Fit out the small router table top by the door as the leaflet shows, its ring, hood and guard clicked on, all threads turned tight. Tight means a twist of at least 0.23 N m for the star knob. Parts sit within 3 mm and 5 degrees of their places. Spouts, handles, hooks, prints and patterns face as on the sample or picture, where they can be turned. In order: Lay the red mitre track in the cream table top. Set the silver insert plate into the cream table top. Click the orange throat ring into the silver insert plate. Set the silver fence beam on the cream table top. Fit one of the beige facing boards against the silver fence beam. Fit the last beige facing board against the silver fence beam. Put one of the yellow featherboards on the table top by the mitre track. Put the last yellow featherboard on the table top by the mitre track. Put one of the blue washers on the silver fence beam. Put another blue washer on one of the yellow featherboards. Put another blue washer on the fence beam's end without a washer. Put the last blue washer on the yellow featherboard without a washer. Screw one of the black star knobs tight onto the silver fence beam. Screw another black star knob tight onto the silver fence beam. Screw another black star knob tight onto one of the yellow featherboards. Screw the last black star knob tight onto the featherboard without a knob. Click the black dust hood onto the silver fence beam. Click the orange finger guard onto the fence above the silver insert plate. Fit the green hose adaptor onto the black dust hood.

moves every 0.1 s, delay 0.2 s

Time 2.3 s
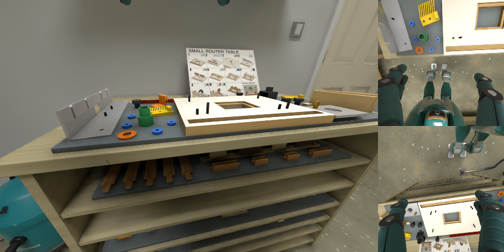C524 R563461294500600500400500490126t500425646i512574647m488574647e616413242 L492472313500600499600500510126t500575645i512426647m488426647e423419286 E494524

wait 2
R502500501
R504499502501500501500
R507499503e505505497
R510500504501501502500e506505495
R512500505502501503500e508507495
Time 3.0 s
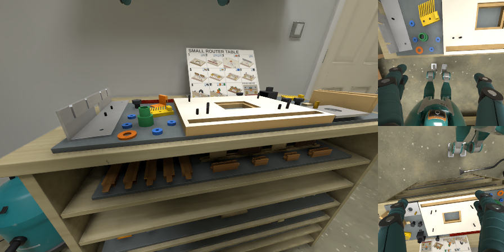C524 R564461295499600501400499490126t500425646i512574647m488574647e617413242 L492472313500600499600500510126t500575645i512426647m488426647e423419286 E494524

R514500506502501503500e510510496
R516501507502500503500e511512497
R517502508502500503500e512514498
R517504509502499503500e512516499
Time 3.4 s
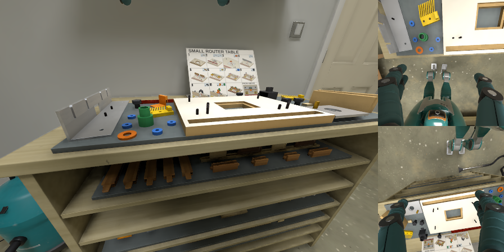C524 R570461297495600503400495492126t500425646i512574647m488574647e620417240 L492473313500600499600500510126t500575645i512426647m488426647e423419286 E494524

R517506509501498504500e512517500
R516507510501498504500e512518502
R514509511501497504500e511519505
R512512512501496503500e509520508
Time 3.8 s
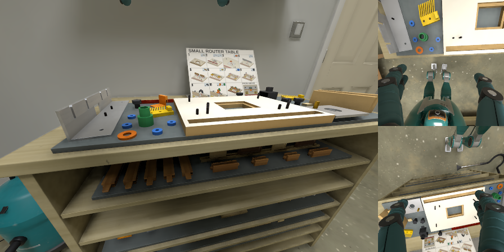C524 R577463301489599505401489489126t500425646i512574647m488574647e626424240 L492472313500600499600500510126t500575645i512426647m488426647e423419286 E494524

R509512513501495503500e508520511
R506513513500494502500e507519514
R503513514500492501500e504517517
R500514514500491500500
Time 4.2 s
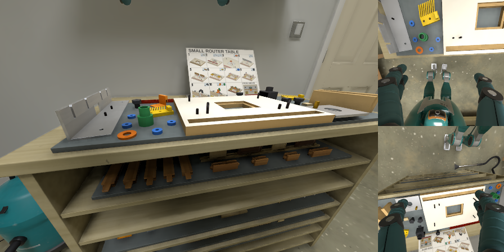C524 R582467306483598506403484483126t500425646i512574647m488574647e630432243 L492472313500600499600500510126t500575645i512426647m488426647e423419286 E494524

R497513514500491500500
R496512515500491499500e498511521
R494511514499491497500e496506521
R492508513500490496500e494502521
